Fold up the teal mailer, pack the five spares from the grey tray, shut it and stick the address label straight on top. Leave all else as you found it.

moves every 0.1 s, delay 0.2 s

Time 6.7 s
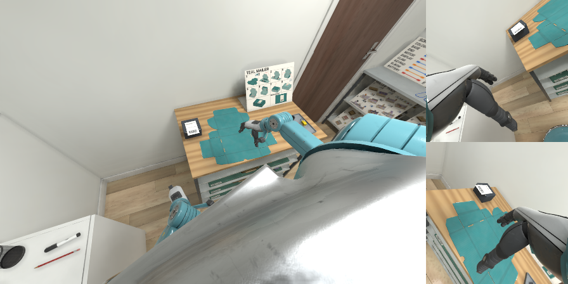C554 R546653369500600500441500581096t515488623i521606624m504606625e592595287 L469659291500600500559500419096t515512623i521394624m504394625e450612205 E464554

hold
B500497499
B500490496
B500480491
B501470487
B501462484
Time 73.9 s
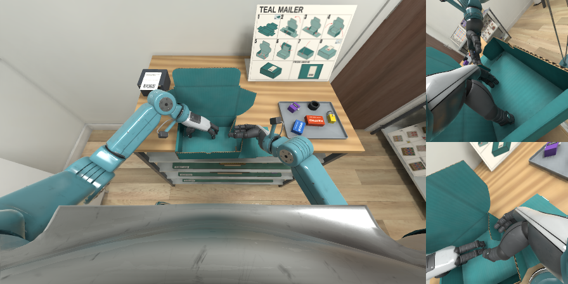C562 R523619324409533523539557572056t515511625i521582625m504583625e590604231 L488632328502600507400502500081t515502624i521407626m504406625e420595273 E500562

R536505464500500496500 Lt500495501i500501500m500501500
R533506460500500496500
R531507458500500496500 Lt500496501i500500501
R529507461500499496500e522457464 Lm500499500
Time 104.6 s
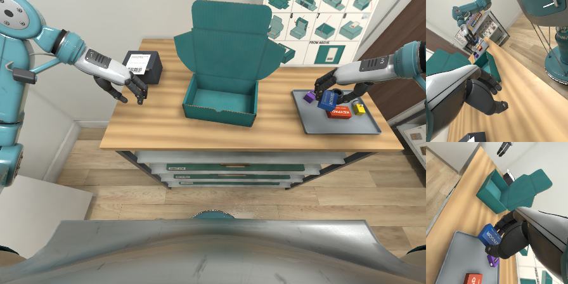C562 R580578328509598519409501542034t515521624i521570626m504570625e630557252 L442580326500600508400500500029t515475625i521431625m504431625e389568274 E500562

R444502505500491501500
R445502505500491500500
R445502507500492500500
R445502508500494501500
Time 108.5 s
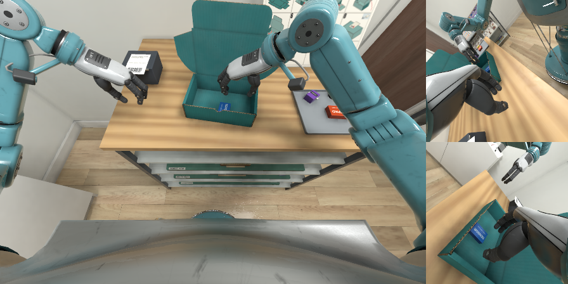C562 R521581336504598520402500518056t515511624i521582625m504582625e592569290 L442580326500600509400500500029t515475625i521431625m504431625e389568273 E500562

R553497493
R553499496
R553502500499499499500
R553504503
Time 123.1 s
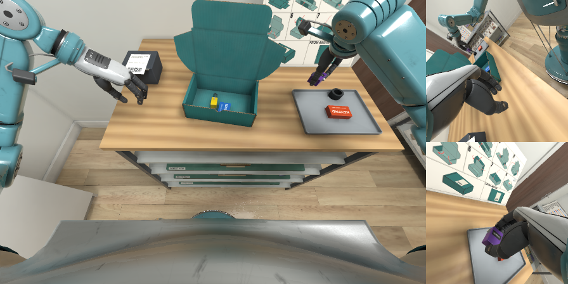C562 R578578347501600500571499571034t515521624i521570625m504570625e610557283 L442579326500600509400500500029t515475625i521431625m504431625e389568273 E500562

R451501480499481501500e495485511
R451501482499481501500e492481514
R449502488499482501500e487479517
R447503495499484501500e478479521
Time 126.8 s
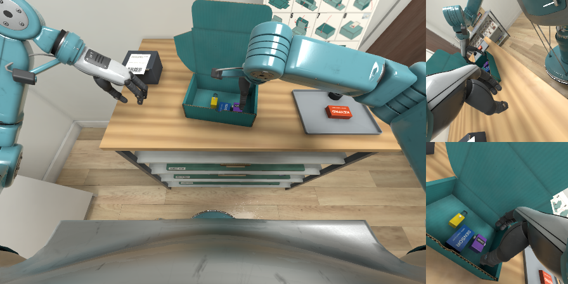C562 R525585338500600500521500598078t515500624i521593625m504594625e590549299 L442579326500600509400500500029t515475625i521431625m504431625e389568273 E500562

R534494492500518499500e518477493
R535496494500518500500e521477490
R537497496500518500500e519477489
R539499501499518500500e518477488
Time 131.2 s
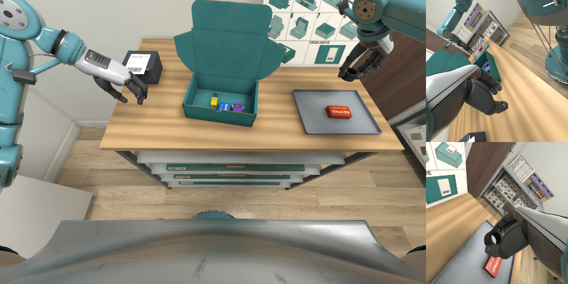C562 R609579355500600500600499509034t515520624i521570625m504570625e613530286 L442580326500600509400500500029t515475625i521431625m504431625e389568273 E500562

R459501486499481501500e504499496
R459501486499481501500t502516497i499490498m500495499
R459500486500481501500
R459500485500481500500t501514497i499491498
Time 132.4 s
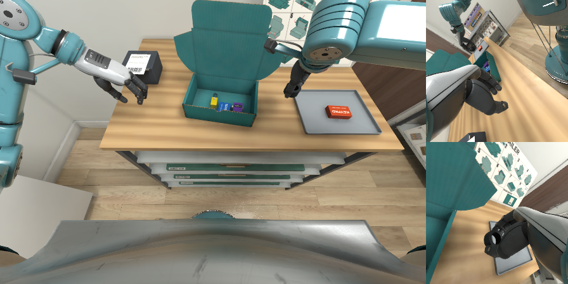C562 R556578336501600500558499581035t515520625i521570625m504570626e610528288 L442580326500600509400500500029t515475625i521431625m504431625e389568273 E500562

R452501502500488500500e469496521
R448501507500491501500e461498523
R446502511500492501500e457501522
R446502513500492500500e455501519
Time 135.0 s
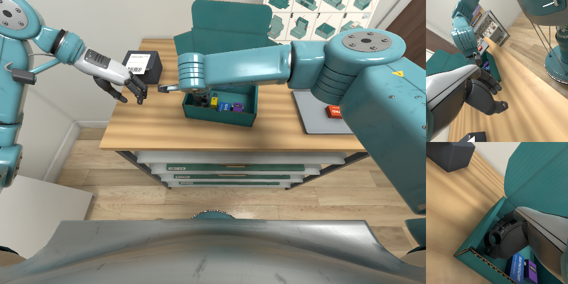C562 R490603346500600500517500598040t515517625i522573625m504572626e557541306 L442579326500600509400500500029t515475625i521431625m504431625e389568273 E500562

Rt500485500i499517500m500517500
Rt500483500i499518500m501518500
Rt501483499i499516500m501518499
Rt501486498i500511499m500515499
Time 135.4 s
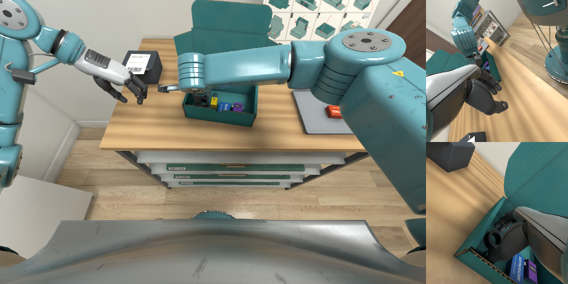C562 R490603346500600500517500598069t515505625i521588626m504588626e557541306 L442579326500600509400500500029t515475625i521431625m504431625e389568273 E500562

Rt500492498i500508498
Rt500497499m500504500
hold
Rt500498500
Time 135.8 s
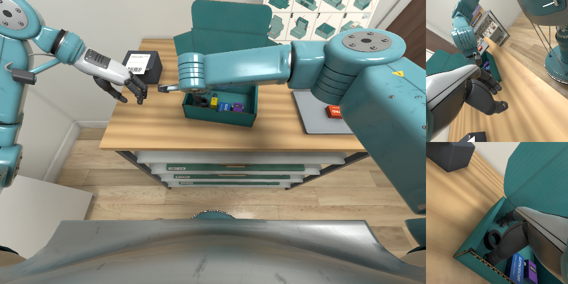C562 R490603346500600500517500598096t515489623i521603625m504605625e557541306 L442579326500600509400500500029t515475625i521431625m504431625e389568273 E500562

hold
hold
hold
hold
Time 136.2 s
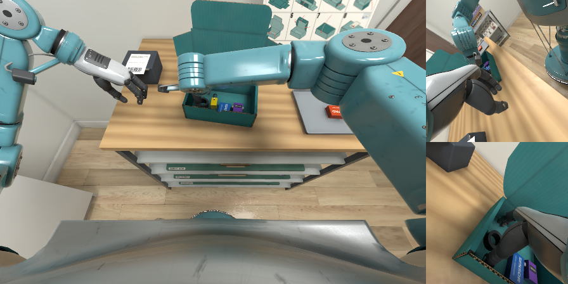C562 R490603346500600500517500598096t515488623i521605624m504606625e557541306 L442579326500600509400500500029t515475625i521431625m504431625e389568273 E500562

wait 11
Rt500498499
hold
hold
hold
hold
Rt500501500
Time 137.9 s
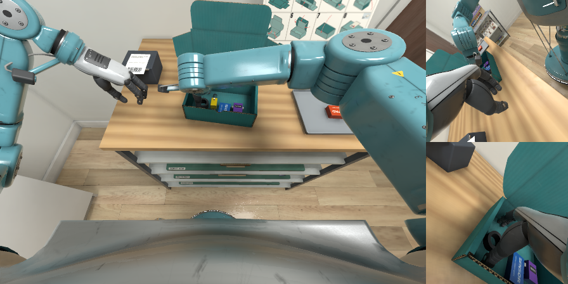C562 R490603346500600500517500598096t515487623i521605624m504606625e557541306 L442579326500600509400500500029t515475625i521431625m504431625e389568273 E500562

hold
hold
hold
Rt500500501
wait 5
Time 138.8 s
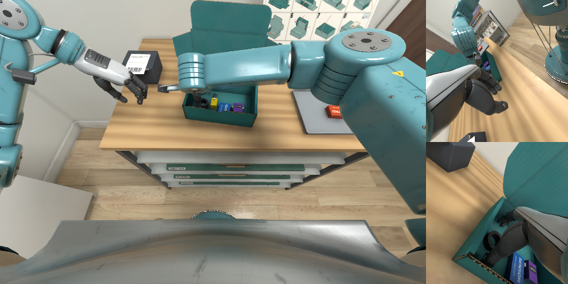C562 R490603346500600500517500598096t515488623i521605624m504606625e557541306 L442579326500600509400500500029t515475625i521431625m504431625e389568273 E500562

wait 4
R500488501
R500467501
R505454499500499500500e509473501
R514454496500497499500e518471500
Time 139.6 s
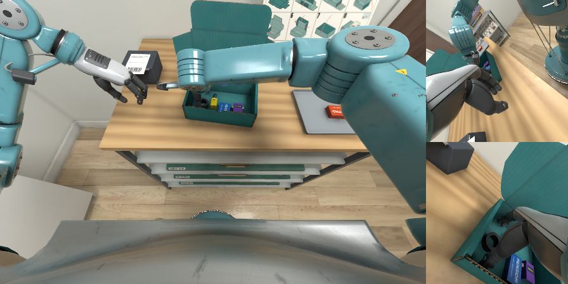C562 R490599346500600500518500598096t515488623i521605624m504606625e557540306 L442579326500600509400500500029t515475625i521431625m504431625e389568273 E500562

R527465493501493499500e533478498
R540481490501489499500e549489495
R549492488500487498500e558494490
R552497487500487498500e560496484
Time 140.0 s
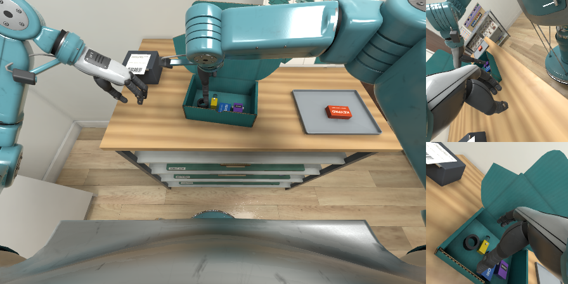C562 R499582344501600501510499599096t515488623i521605624m504606625e566529306 L442580326500600509400500500029t515475625i521431625m504431625e389568273 E500562

R552497486501487498500e560497478
R551496486501486498500e559498472
R551497487500486498500e558498466
R552498488500487499500
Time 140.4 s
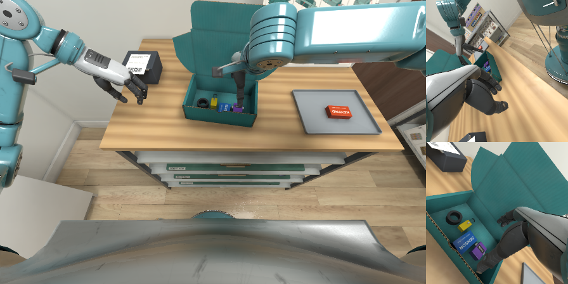C562 R521580338503600504490497599096t515488623i521605624m504606625e591527300 L442579326500600509400500500029t515475625i521431625m504431625e389568273 E500562

R550498490500487499500
R547499492501485498500
R543501495501484498500
R539503497501483498500
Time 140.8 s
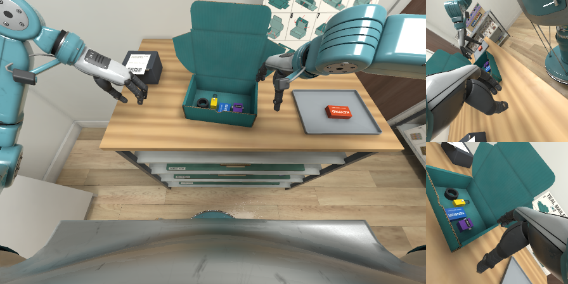C562 R543579334504600505469496595096t515488623i521605624m504606625e615528283 L442580326500600509400500500029t515475625i521431625m504431625e389568273 E500562

R536504500501482497500
R535505501501482497500
R535505501501482498500
R535505501502482498500
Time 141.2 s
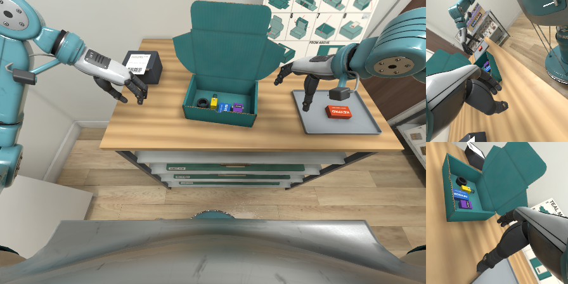C562 R559580333506599509446496584096t515488623i521605624m504606625e627531266 L442580326500600509400500500029t515475625i521431625m504431625e389568273 E500562

R535505502502481497500
R535505502502481497500
R536505501501482498500
R536505501501482498500
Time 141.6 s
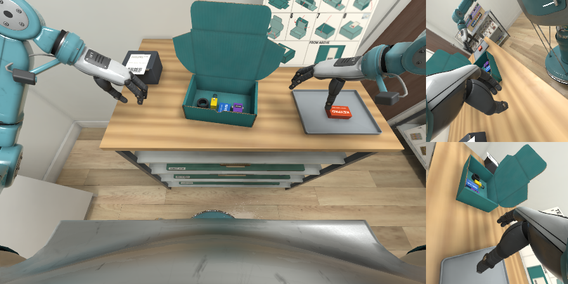C562 R575582334505599513425496566096t515488623i521605624m504606625e632532255 L442580326500600509400500500029t515475625i521431625m504431625e389568273 E500562

R535505501502481497500
R534505501502481497500
R535505501501482498500
R535505502501482498500e498498508
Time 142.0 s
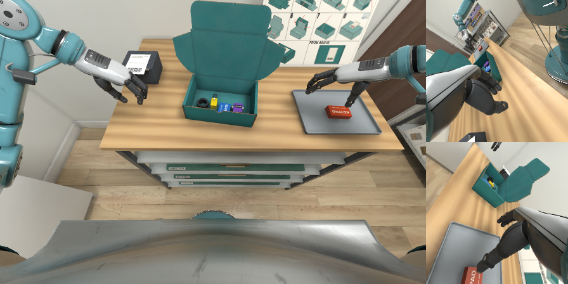C562 R590584334504599517410497543096t515488623i521605624m504606625e633534251 L442580326500600509400500500029t515475625i521431625m504431625e389568273 E500562

R535505502502481497500
R535504502502481497500
R527504500501486498500
R513502500
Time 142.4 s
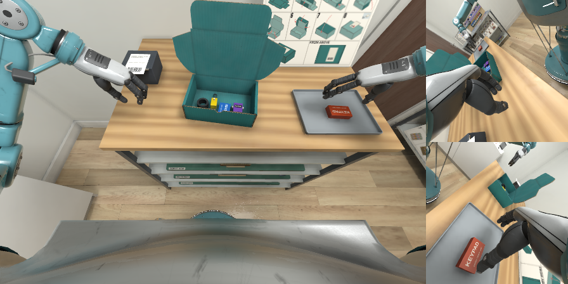C562 R605586335502598520401499517096t515488623i521605624m504606625e633533254 L442579326500600509400500500029t515475625i521431625m504431625e389568273 E500562

R503501500500498499500
hold
R500500501500500499500
hold
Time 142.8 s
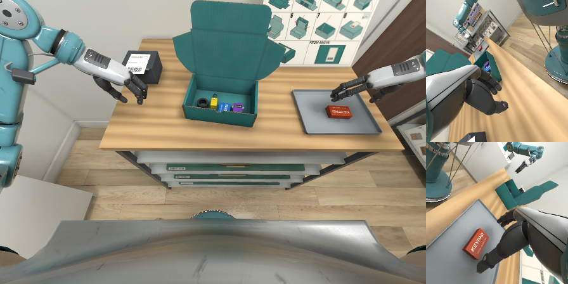C562 R610587335501598521400499507096t515488623i521605624m504606625e632534257 L442579326500600509400500500029t515475625i521431625m504431625e389568273 E500562

R499500500
hold
hold
R501519501t500508501i500490501m500494500
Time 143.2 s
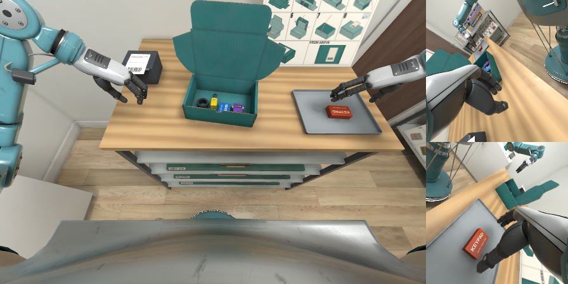C562 R610587335502598521400500507096t515488623i521605624m504606625e632534257 L442579326500600509400500500029t515475625i521431625m504431625e389568273 E500562

R502536502t500513501i500484501m500489500
R502537502t500514501i500484501m500488500
R501527501i500486500m500488500
R500514500i500494500m500488500
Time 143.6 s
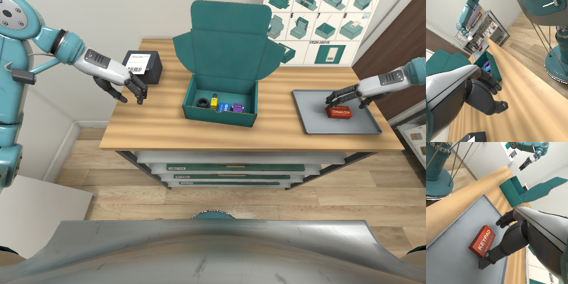C562 R611597336502598520400500507084t515496624i521593625m504598625e631536258 L442579326500600509400500500029t515475625i521431625m504431625e389568273 E500562

R500505500i500494500m500489500
Rt500498500i500494500m499500500
Rt500510503i500489500m500501500
Rt501522503i500485499m500498499
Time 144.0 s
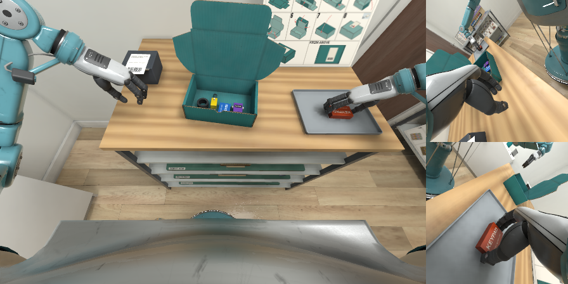C562 R611602336502598521400500507068t515502625i521585625m504585625e631538259 L442579326500600509400500500029t515475625i521431625m504431625e389568273 E500562

Rt501524502i500487499
Rt502524499i500484498m500493499
R500497500t502522499i499482498
R500479500
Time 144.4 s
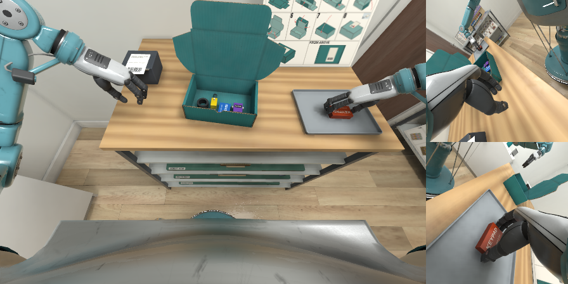C562 R611602336502598521400500507065t514504627i521583625m504585625e631538260 L442579326500600509400500500029t515475625i521431625m504431625e389568273 E500562

R499458500m500495500e502486496
R494449500
R487452499
R472467499
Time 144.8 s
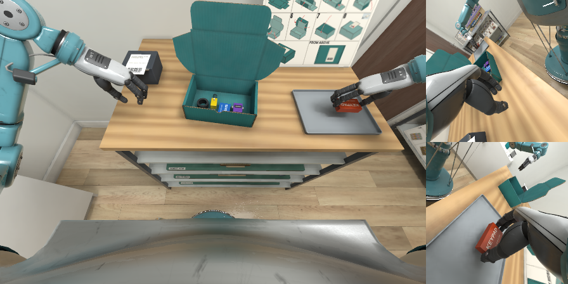C562 R610591336502598521400500507064t515504626i521583625m504584625e631536258 L442580326500600509400500500029t515475625i521431625m504431625e389569273 E500562

R458481499500501500500
R450492498500502500500
R448498497
R447501497500501501500e497496508
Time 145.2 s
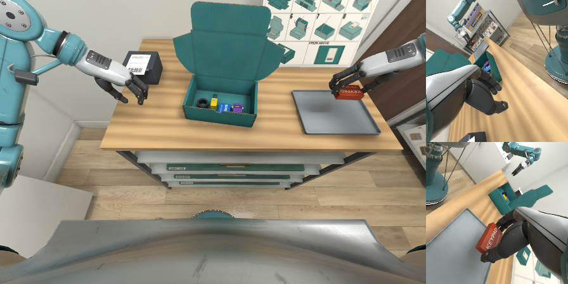C562 R597578335503598521400501509064t515504626i521583625m504584625e631532258 L442580326500600509400500500029t515475625i521431625m504431625e389568273 E500562

R448502497500502501500e495494512
R448501497
R448501497500501501500
R448501498500501501500
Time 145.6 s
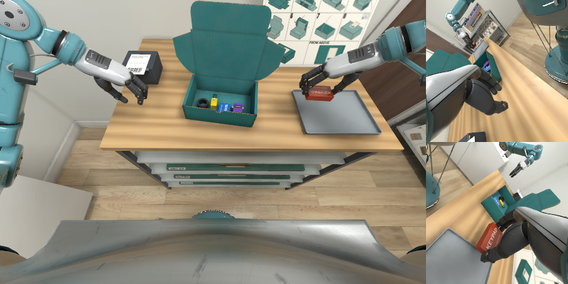C562 R574578334503598521401501511064t515504626i521583625m504584625e630531261 L442580326500600509400500500029t515475625i521431625m504431625e389568273 E500562

R448501500500502500500
R448501505e480492531
R450501512500501501500t503521499m500496499e474491535
R453502520
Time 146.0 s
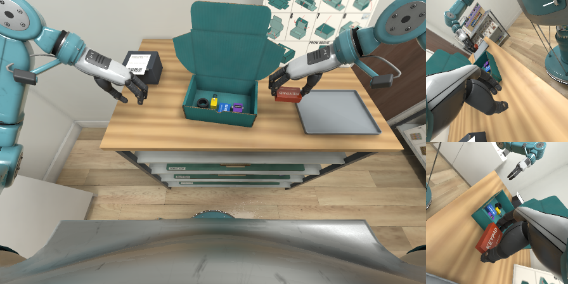C562 R551579334504598520401501514064t515504626i521583625m504584625e625530271 L442580326500600509400500500029t515475625i521431625m504431625e389568273 E500562

R455502526
R457503529501501500500
R459506529
R469518522e468506523
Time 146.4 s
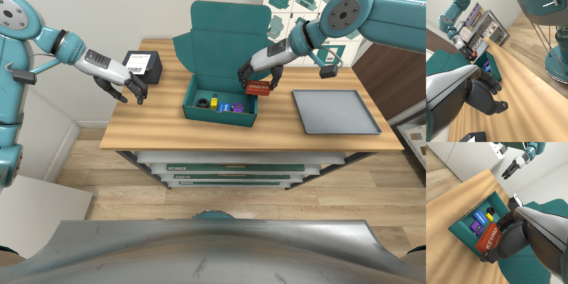C562 R531579342503598520401501514064t516504626i521583625m504584625e611527286 L442579326500600509400499500029t515475625i521431625m504431625e389568273 E500562

R480531514e479512514
R492539507e490518507
R498541502e496520503
R501534500t500521500e498517501
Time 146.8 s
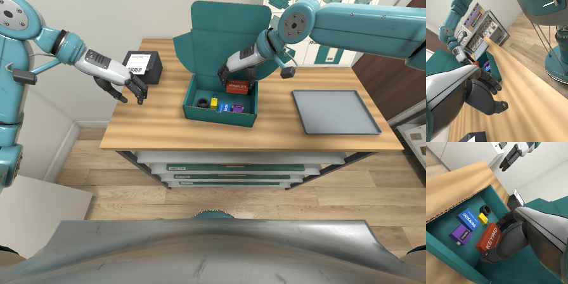C562 R519589351504598520401501515064t516504626i521583625m504584625e598530297 L442580326500600509400500500029t515475625i521431625m504431625e389568273 E500562

R501525500e499512500
R500514500
Rt501524498i500481497m501495499
hold
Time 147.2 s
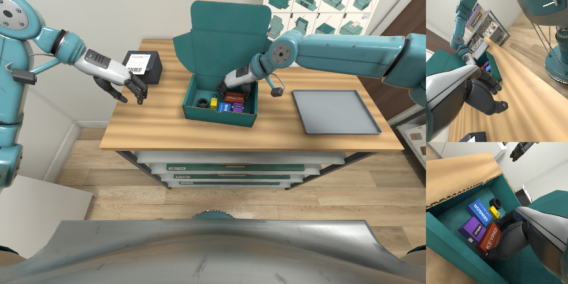C562 R519602351504598520401500515064t516504626i521582625m504584625e596537298 L442579326500600509400500500029t515475625i521431625m504431625e389568273 E500562

hold
Rt500512500i499491499m500498500
Rt500500501i499500500m499500500
Rt500499501i500501500m499501500
Rt500499501i500502500m500502500
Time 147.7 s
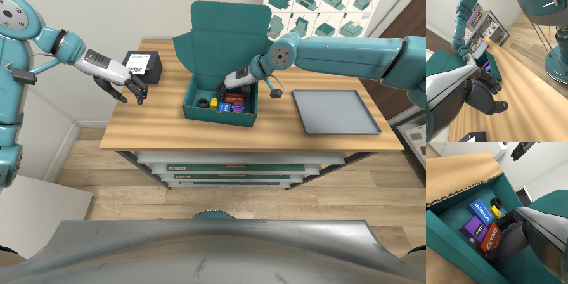C562 R519602351503598521401500515065t515503625i521582625m504583625e596537298 L442579326500600509400500500029t515475625i521431625m504431625e389568273 E500562

Rt500499500i500502500m500503500
Rt500499500i500503500m500503500
Rt500498500i500503500m500503500
Rm500503500
Rt500497499i500507500m500508500
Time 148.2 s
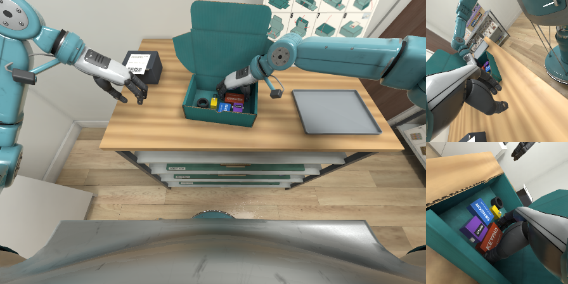C562 R519603351504598521401500515072t515500626i521586625m504587625e596537298 L442579326500600509400500500029t515475625i521431625m504431625e389568273 E500562

Ri500508500
R500490500
R500471500t500500499m500502501
R500461495500503501500t500502500
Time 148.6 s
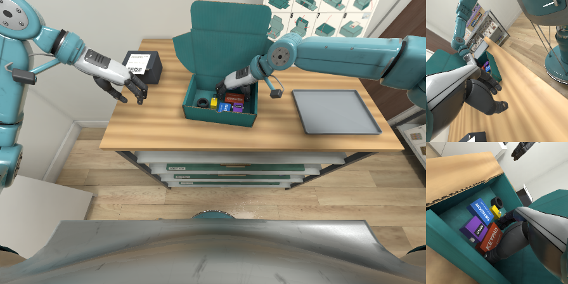C562 R519602351504598521401501515082t515497625i521593625m504594625e596537298 L442579326500600509400500500029t515475625i521431625m504431625e389568273 E500562

R499463486501507503500
R500469479503510504500t500501500e517476488
R499472474504513505500
R498474471504514506500
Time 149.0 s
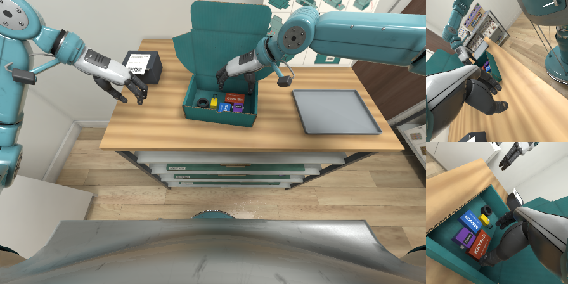C562 R519587347502598522402497522082t515498625i521595625m504595626e600530296 L442579326500600509400500500029t515475625i521431625m504431625e389568273 E500562

R499475471503514506500
R499481478502511505500
R499490489
hold
